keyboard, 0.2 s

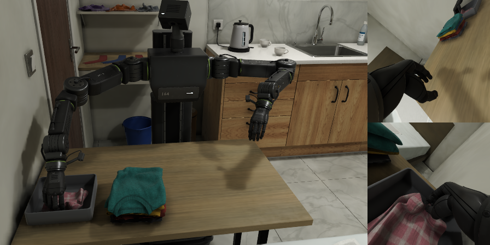R -378 698 840, 1 100 -7, 17 -7 -98, 0, tips 9 40 101, 17 47 105, 3 50 106, -11 42 102, -23 43 92. L 291 587 1151, -7 99 -15, 42 17 89, 29, tips 12 -19 104, 18 -61 105, 3 -61 105, -11 -61 102, -23 -63 92. Base. Camera 1489, 1 42 91, 100 -2 0

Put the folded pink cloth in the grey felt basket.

R> f3
